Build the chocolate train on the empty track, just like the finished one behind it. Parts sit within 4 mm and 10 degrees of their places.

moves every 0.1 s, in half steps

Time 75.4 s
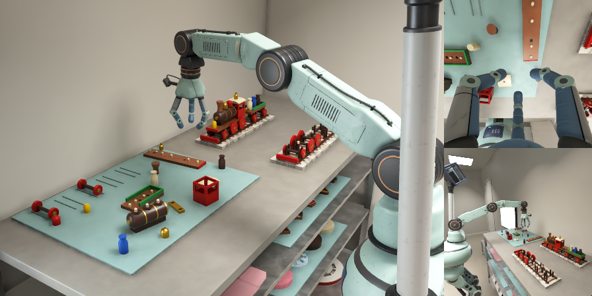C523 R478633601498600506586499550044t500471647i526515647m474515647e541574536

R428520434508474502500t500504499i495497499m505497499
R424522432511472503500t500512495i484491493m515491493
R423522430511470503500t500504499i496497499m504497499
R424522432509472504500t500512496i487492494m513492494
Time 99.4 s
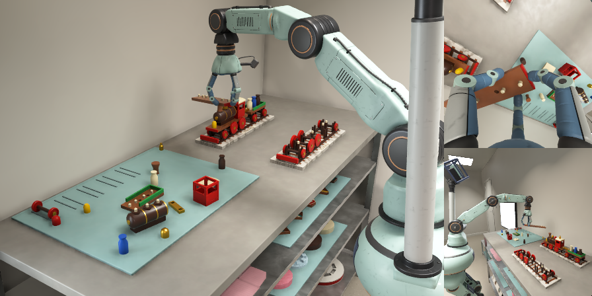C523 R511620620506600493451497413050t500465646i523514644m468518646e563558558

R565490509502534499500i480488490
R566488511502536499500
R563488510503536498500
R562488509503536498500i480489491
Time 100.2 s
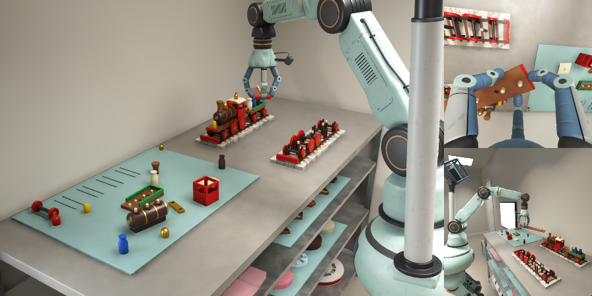C523 R539616624503600494413500451050t500465646i523514644m468518646e579542553

R562490509504536500500
R559492508506534501500
R559498508506534501500
R559506508504536500500
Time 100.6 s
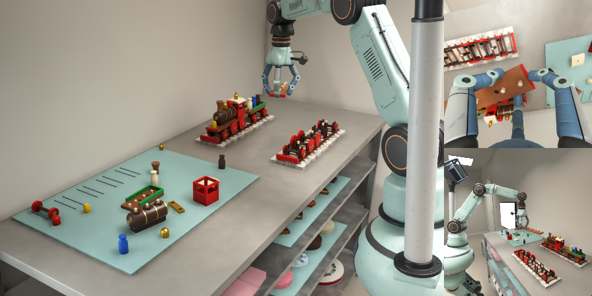C523 R552614626501600496403500476050t500465646i523514644m468519646e586536550

R559520508507536500500i482489492m529475483
R555538508507532500500
R544564506504526500500
R529588505503518501500
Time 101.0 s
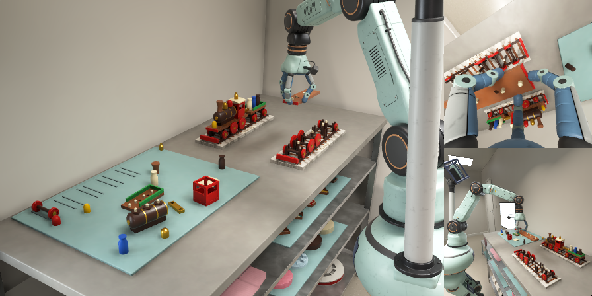C523 R564623628500600500400500500050t500465646i523514645m468518646e591534550

R517600504503510501500i483490493
R506598501
R500590500
R500578500
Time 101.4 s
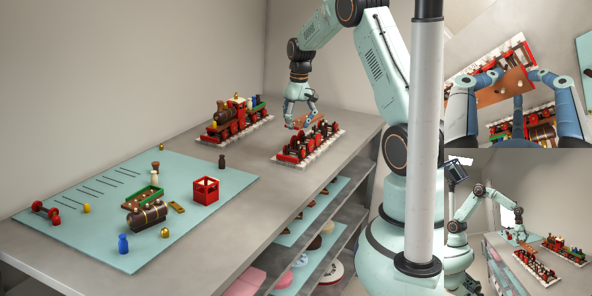C523 R566645628499600501400499504050t500465646i524514645m468518646e589540556

R500556500
R500536500
R502516499
R502504499502500499500t499526490i484490494
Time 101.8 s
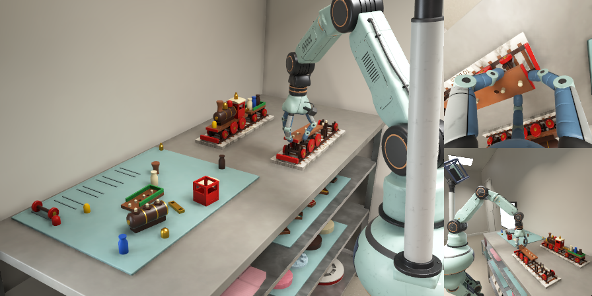C523 R566654629499600501400499504050t500465646i524514645m468518646e588543559

R500498500
hold
hold
hold
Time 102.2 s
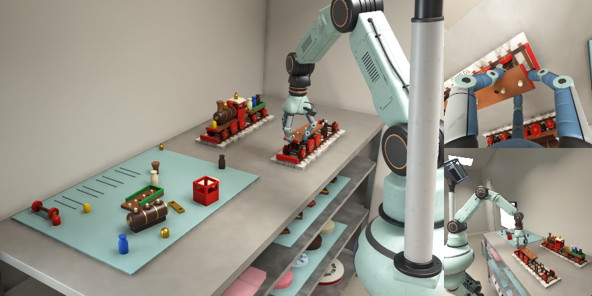C523 R566654629499600501400499504050t500465646i524514645m468518646e588543559

R497508495504500495500
R495516492509498492500
R495518492508498495500t499526490i485491494m528474483
R497518492505500497500
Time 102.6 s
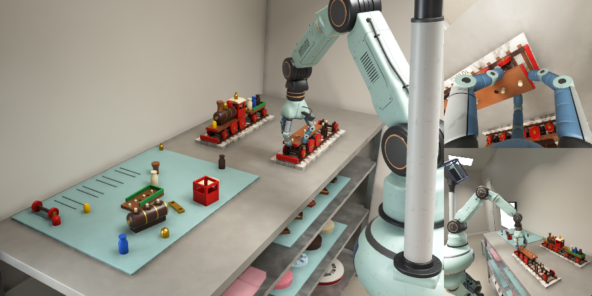C523 R565657627503600506400503503050t500465646i524514645m468518646e586542558

R501520497
R500520500
R500512500
hold
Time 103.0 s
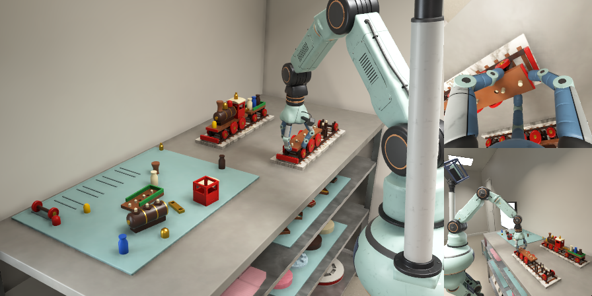C523 R565661627503600506400503504050t500465646i524514645m468518646e585544559

Rt499526490i486491495
hold
hold
Rt499514496i493495498m516487494
Rt500499500i499500500m500500501
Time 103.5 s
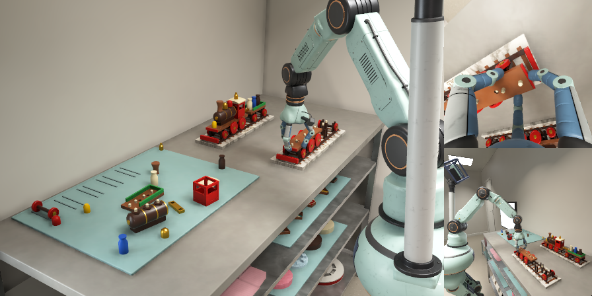C523 R565661627503600506400503504051t500464646i524514646m468519646e585544559

Rt500498500i502501500m498501500
Rt500496500i503502500m497501500
Rt500497500i504502500m497501500
Rm498501500
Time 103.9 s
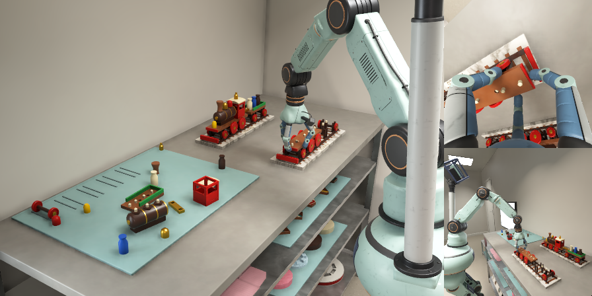C523 R565661627503600506400503504058t500460646i527516646m465521647e585544559

hold
Ri506504500m500500499
Ri507504501
hold
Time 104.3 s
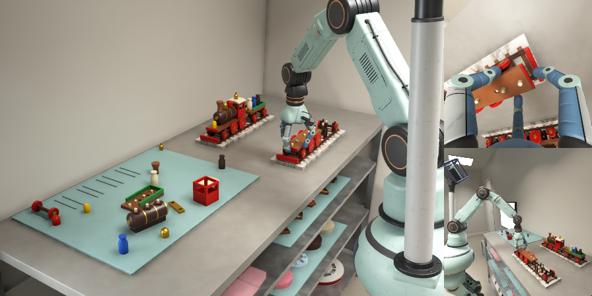C523 R565661627503600506400503504064t500459646i533519646m465521646e585544559

Rm500500501
hold
hold
R500486500t500499501
R496470498t500505501i495497500m505497500
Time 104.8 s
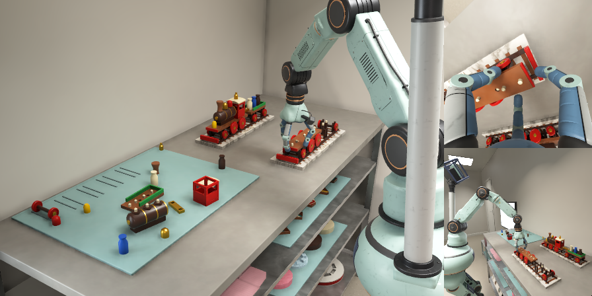C523 R565659627503600506400503504066t500459647i535520647m464521647e585543559

R482456490498502501500t500511501i489494500m511493500
R463450483498504501500t500512500i489494500m511493500
R440466471498508504500t500513500i489494500m511493500
R421488460497512507500t500505499i496497499m505497499
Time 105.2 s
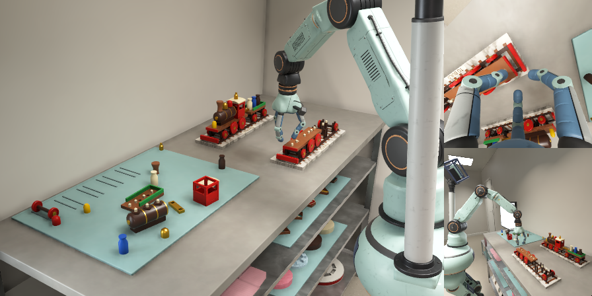C523 R555651622501600505400501508038t500473647i523514647m476513647e584540554

R409502455497514507500t500512496i486491494m515492494
R406504455498514504500t500504499i496498499m505497499
R402506452497516507500t500512496i487492494m514492494
R404506451497516507500t500498502i503502503m497502503
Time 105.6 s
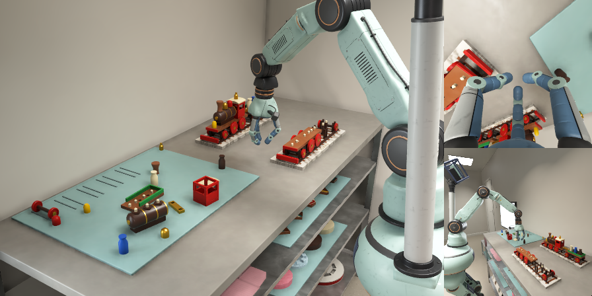C523 R534651612498600503402497520015t500483644i513507643m488507643e576541550

R407508452497514507500t500504499i494497498m506497498
R405508453498514508500t500495503i506504504m493504504
R403506454496516509500m495503502
R403506454495516508500
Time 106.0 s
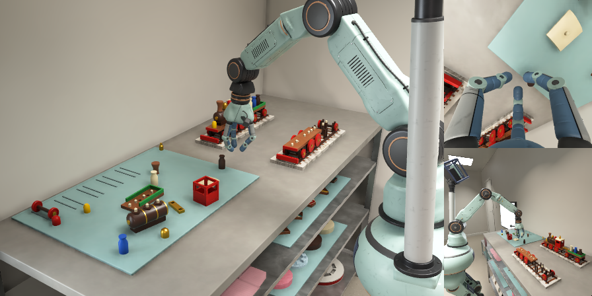C523 R513653601493600502405493531024t500479647i517510646m483510646e568543547

R405506453496516509500
R406506455496518509500t500499500
R405506453496518509500
R405506453496518509500
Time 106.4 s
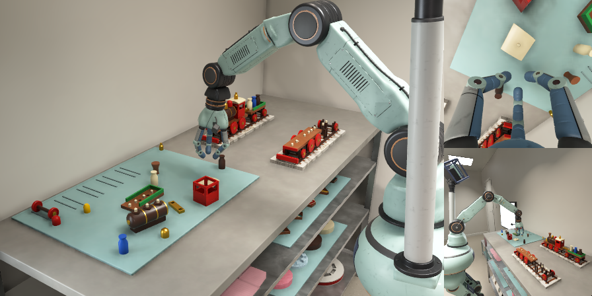C523 R492654591487599501411488544027t500478647i519511647m481511647e559548544

R406506455496518509500
R405506453495518510500
R405506453496518512500
R406506455496520512500
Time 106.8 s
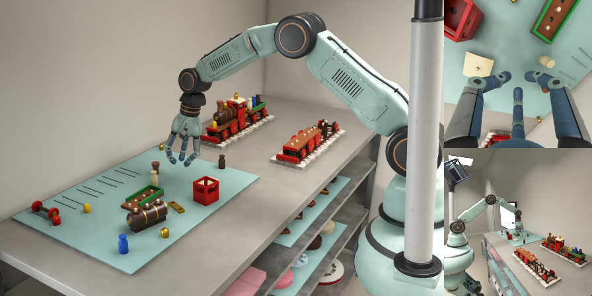C523 R470656580480598500419484556027t500478647i519511647m481511647e551555540

R404506456494520513500
R404506456494520513500
R406506455492520514500
R405506453492522514500
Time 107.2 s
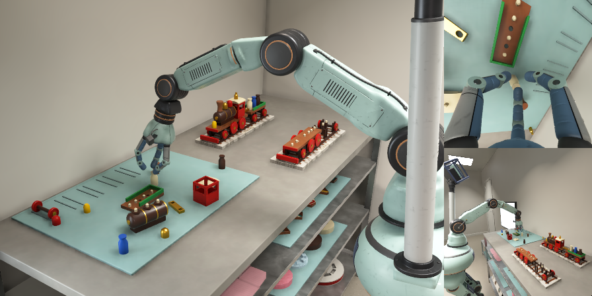C523 R449657570471596498431480569027t500478647i519511647m481511647e542565537

R406506455491522515500
R407506457491520515500
R420506462492518514500
R436506469494514513500
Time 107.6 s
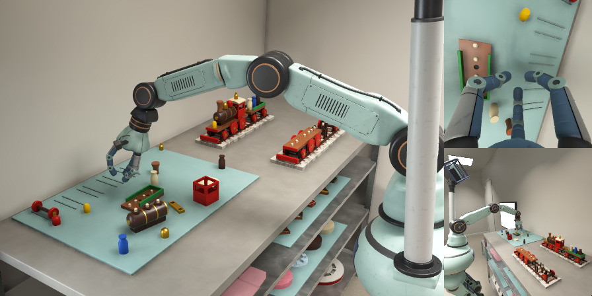C523 R430658561462592497444479580027t500478647i519511647m481511647e533577533

R458510481495510510500
R478514490497506507500
R491510496
hold
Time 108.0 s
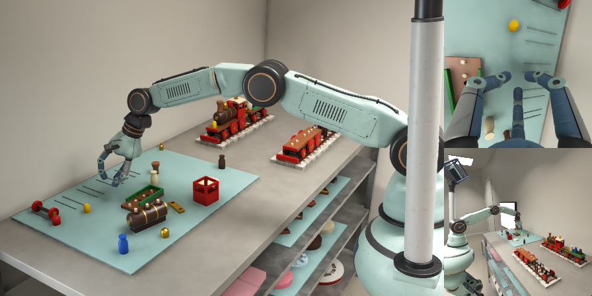C523 R425660559458591497448478582027t500478647i519511647m481511647e531583532

hold
hold
B500502500
B500508500
B500515500
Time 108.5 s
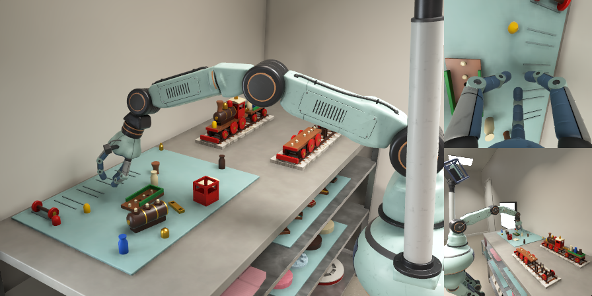C523 R425660558458591497448478582027t500478647i519511647m481511647e530582531

B499523500
B499528500
B499530500
B500531500
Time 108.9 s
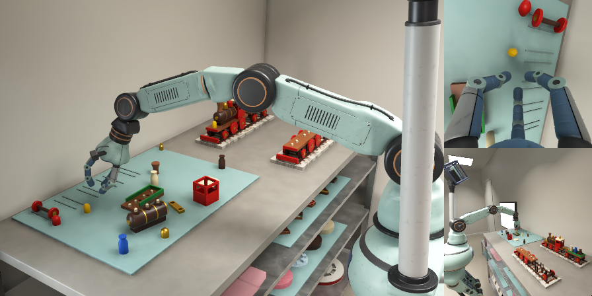C523 R418660547458591497448478582027t500478647i519511647m481511647e524582521

B500529500
B500525501
B499518501
B499510500
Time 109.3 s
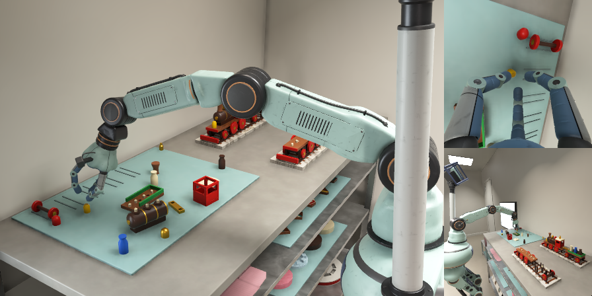C523 R412660538458591497448478582027t500478647i519511647m481511647e518582511

hold
hold
hold
hold
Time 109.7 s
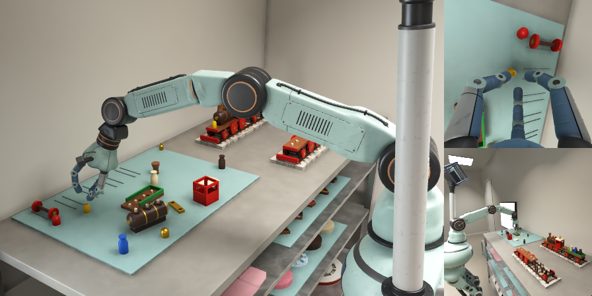C523 R413660538458591497448478582027t500478647i519511647m481511647e518582511

hold
R494510499
R488520500
R486532500
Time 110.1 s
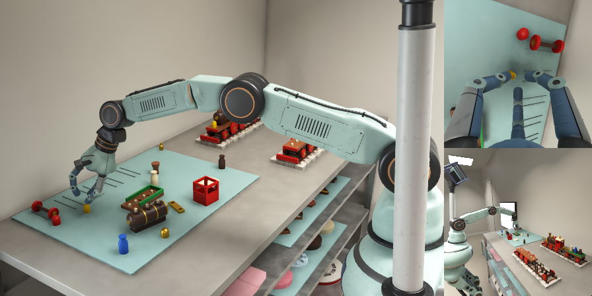C523 R411663538458591497448478582027t500478647i519511647m481511647e517586511

R487538498t500505500i495497500m504497500
R493536500
R498526501t500505500m504497500
Rt500501499i499499499m501499499
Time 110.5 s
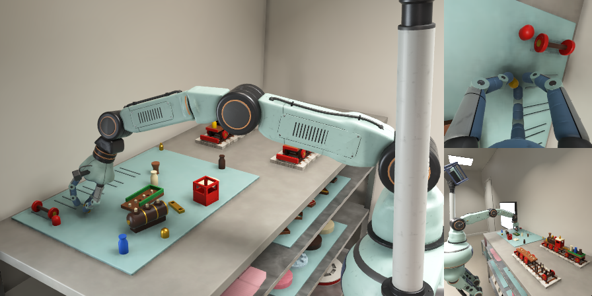C523 R410670538458591497448478582019t500482647i514508647m484509647e516592511

R500506500t500502498i497498498m503498498
hold
R500500500t500503499m503497499
hold
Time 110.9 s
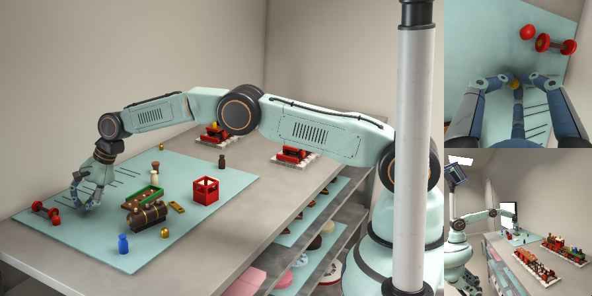C523 R410670538458591497448478582016t500483646i512507645m485509646e515593511

hold
hold
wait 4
R501486502
R507472503500498500500
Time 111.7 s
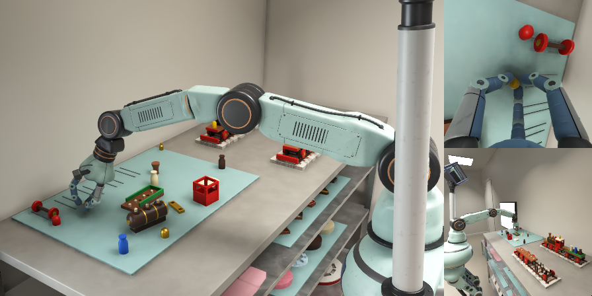C523 R410668538458591497447478582016t500483646i512507645m485509647e516592511

R525468513500496496500
R544472525499494491500
R564478538500492488500
R581486546499490487500
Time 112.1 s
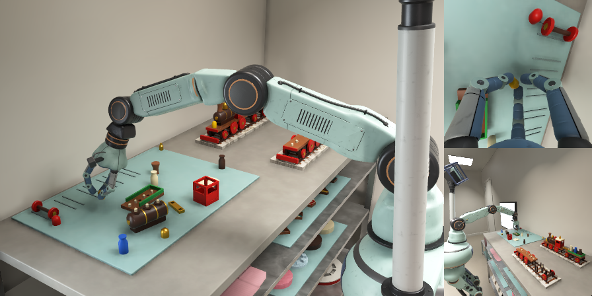C523 R421662545464593495442482579016t500483646i512507645m485509647e520582514

R587492549498488485500
R589492553496488486500
R589492553495490489500
R591490552495490489500
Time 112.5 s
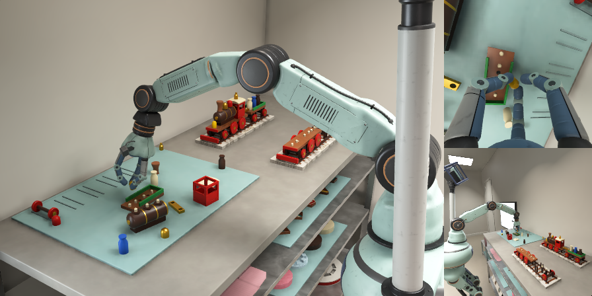C523 R441661556473596490434489575016t500483646i512507645m485509647e528571521

R591490552495490489500
R592490553495490492500
R589492553496492493500
R589492553496492493500
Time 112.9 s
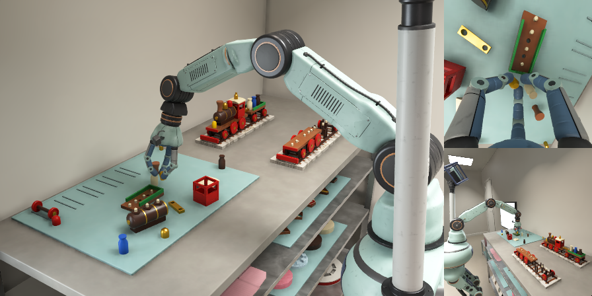C523 R461659567479597485429496570016t500483646i512507645m485509647e536564527

R589490553494492494500
R592490553493494497500
R589492553494494499500
R588490551494494499500
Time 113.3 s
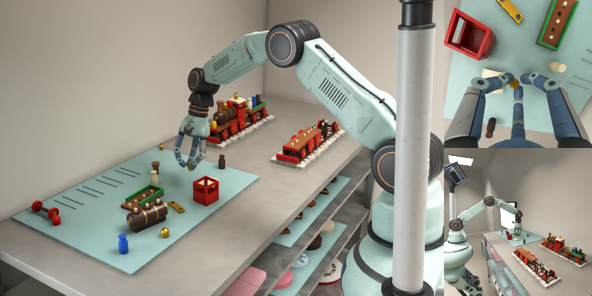C523 R481657579482596480425500566016t500483646i512507645m485509647e545559534

R591492552496494500500
R592492553496496500500
R590490555497496502500
R590490550498496504500
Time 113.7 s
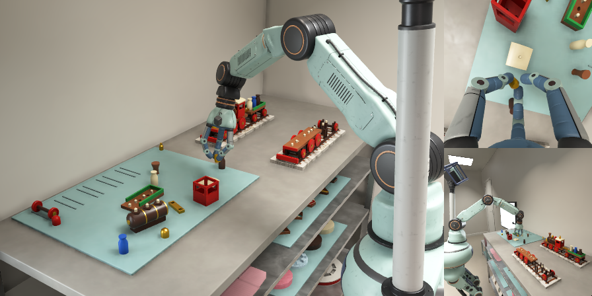C523 R502655590481595476423500564016t500483646i512507645m485509647e555556540

R591490552498498504500
R592490553499498506500
R589492553500496507500
R591492552500496507500
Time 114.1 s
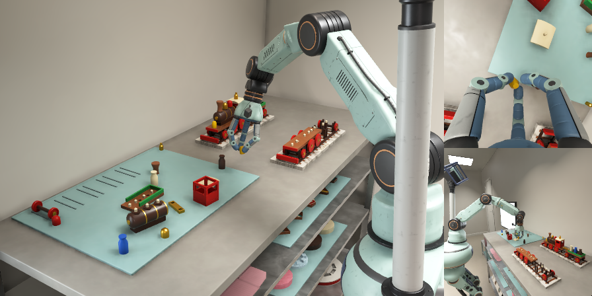C523 R522653602476594475422497562016t500483646i512507645m485509647e565555545

R590490550500498507500
R591490552503498508500
R592490553504496510500
R592492553506496510500
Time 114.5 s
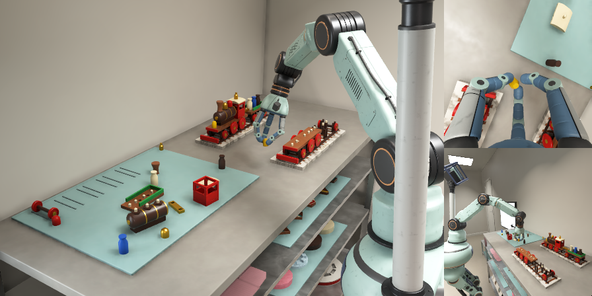C523 R542650613470592476421490560016t500483646i512507645m485509647e576556551

R590492550506498510500
R586490548508496509500
R575492541507496507500
R562494535507498507500
